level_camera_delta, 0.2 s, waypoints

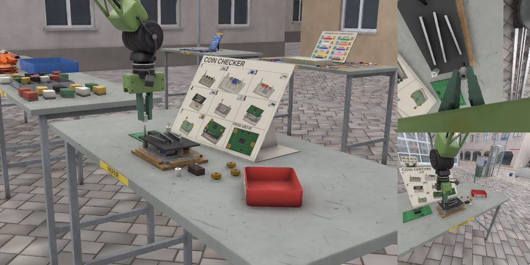R -155 294 1333, 0 100 0, -84 0 -54, 15. Base. Camera 1245, 0 24 97, 100 0 0

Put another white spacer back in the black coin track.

R498506505500500500493
